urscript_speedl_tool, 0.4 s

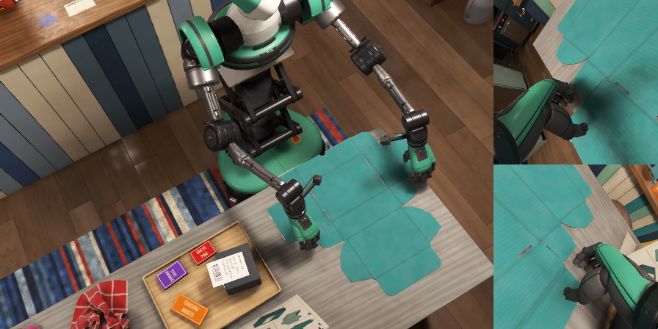R 46 1503 499, -18 98 12, 61 21 -76, 51, tips 15 15 124, 21 81 126, 4 82 125, -12 81 122, -28 84 109. L 411 1506 709, 0 97 22, -34 -21 92, 52, tips 15 -15 125, 21 -82 126, 4 -83 125, -12 -81 122, -27 -84 109. Base. Camera 2395, -8 89 44, 100 9 0

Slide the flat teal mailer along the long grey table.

speedl(in_tool([0.014, -0.014, 0.037, 0.00, 0.00, 0.00]), a=5) # right
rq_move(151) # right
set_thumb([0.000, 0.032, -0.003]) # right
set_index([0.000, -0.018, -0.003]) # right
set_middle([0.000, -0.012, -0.003]) # right
set_ring([0.000, -0.003, 0.000]) # right
set_little([-0.001, -0.013, 0.000]) # right
speedl(in_tool([0.014, 0.013, 0.036, 0.00, 0.00, 0.00]), a=5) # left
rq_move(207) # left
set_thumb([0.005, -0.080, -0.017]) # left
set_index([-0.001, 0.038, -0.006]) # left
set_middle([0.000, 0.019, -0.005]) # left
set_ring([0.000, 0.006, 0.000]) # left
set_little([0.000, 0.013, 0.000]) # left
set_base([0.000, 0.000, 0.000])
